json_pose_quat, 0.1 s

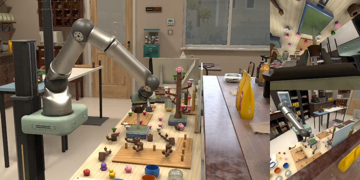R 454 35 138, -37 62 -69, -86 -51 0, 43. Camera 740 -1422 526, -20 96 -19, 98 20 0
{"arm": {"position": [0.454, 0.035, 0.138], "rotation": [0.196, -0.799, 0.455, 0.342], "gripper": 0.043}}

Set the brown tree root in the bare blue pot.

{"arm": {"position": [0.454, 0.034, 0.095], "rotation": [0.196, -0.800, 0.455, 0.339], "gripper": 0.040}}
